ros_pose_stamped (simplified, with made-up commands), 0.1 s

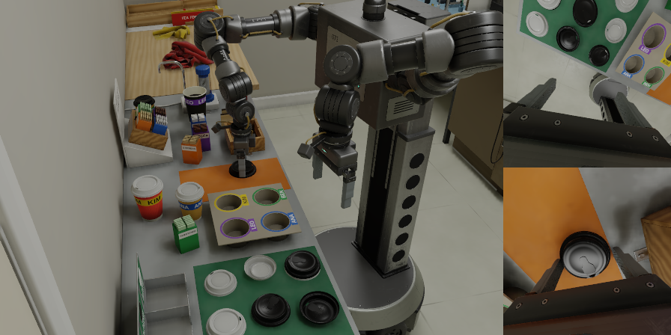R 436 -111 19, 2 4 -100, -43 -90 -5, 92. L 434 416 282, 0 0 -100, 0 -100 0, 110. Base. Camera 940 1158 955, -32 -76 -57, -91 41 -3
right_pose: {position: {x: 0.4364, y: -0.1110, z: 0.0188}, orientation: {x: -0.975, y: 0.220, z: -0.006, w: 0.024}}
right_gripper: {position: 0.0921}
left_pose: {position: {x: 0.4343, y: 0.4165, z: 0.2817}, orientation: {x: 1.000, y: 0.000, z: 0.000, w: 0.000}}
left_gripper: {position: 0.1100}
base: {forward: 0.0000, left: 0.0000, turn_left: 0.000}

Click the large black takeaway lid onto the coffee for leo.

right_pose: {position: {x: 0.4318, y: -0.1210, z: 0.0195}, orientation: {x: -0.974, y: 0.220, z: -0.012, w: 0.052}}
right_gripper: {position: 0.0919}
left_pose: {position: {x: 0.4343, y: 0.4158, z: 0.2819}, orientation: {x: 1.000, y: 0.000, z: 0.001, w: 0.000}}
base: {forward: -0.0001, left: 0.0000, turn_left: 0.000}
